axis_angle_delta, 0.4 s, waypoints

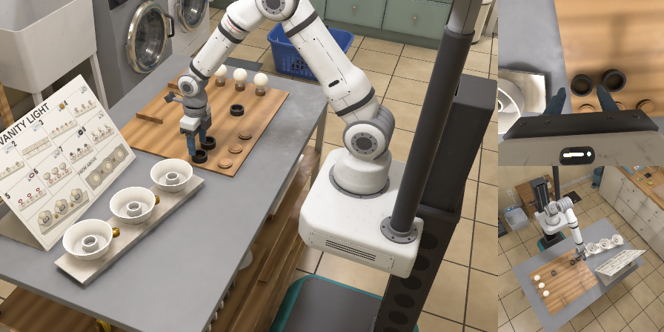R 555 10 63, -1 0 -100, 1 -100 0, 59. Base. Camera -62 1081 1015, 29 -71 -64, -92 -40 2

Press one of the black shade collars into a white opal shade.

position: -0.2 0.0 -0.9; rotation: -0.16 -0.36 0.92 0.1
base: 0.0 0.0 0.0
